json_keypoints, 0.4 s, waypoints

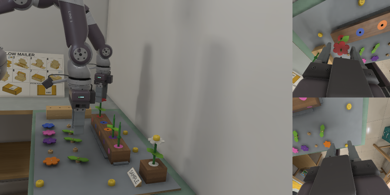R 372 -240 183, 0 0 -100, 0 -100 0, 40. L 535 208 151, -1 0 -100, -49 -87 0, 63. Base. Camera 268 -1025 491, 36 90 -25, 93 -35 10
{"right": {"points": [372.2, -240.2, 303.0, 371.8, -210.2, 182.9, 371.8, -270.7, 183.0]}, "left": {"points": [535.8, 207.2, 271.4, 514.6, 171.3, 151.4, 555.6, 243.8, 151.4]}, "base": [0.0, 0.0, 0.000]}

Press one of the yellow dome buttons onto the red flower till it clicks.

{"left": {"points": [545.2, 192.7, 301.1, 529.3, 155.9, 180.6, 567.1, 230.0, 181.7]}, "base": [0.1, -0.1, 0.000]}
